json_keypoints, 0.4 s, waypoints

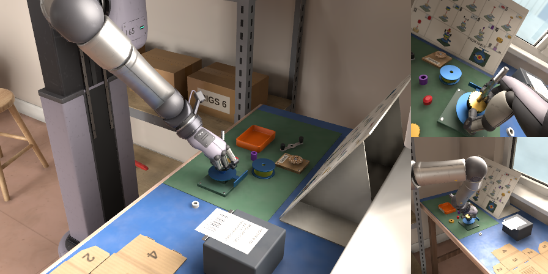R 448 -78 50, 6 37 -93, 99 -16 0, 23, tips 14 15 90, 14 64 92, 5 37 62, -9 34 56. Base. Camera 931 -831 652, -50 70 -51, 82 57 -1
{"arm": {"points": [440.6, -122.8, 161.3, 426.5, -75.0, 50.0, 469.1, -81.8, 50.1], "thumb": [13.5, 14.6, 90.5], "index": [13.6, 63.9, 91.6], "middle": [5.5, 36.6, 62.1], "ring": [-8.5, 33.9, 55.6]}, "base": [0.0, 0.0, 0.000]}

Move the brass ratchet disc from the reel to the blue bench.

{"arm": {"points": [440.6, -123.2, 161.2, 428.7, -75.7, 49.9, 467.1, -81.8, 50.0], "thumb": [13.1, 17.9, 90.1], "index": [14.2, 57.9, 90.3], "middle": [5.5, 36.6, 60.6], "ring": [-8.5, 33.9, 53.6]}, "base": [-0.4, 0.0, 0.000]}
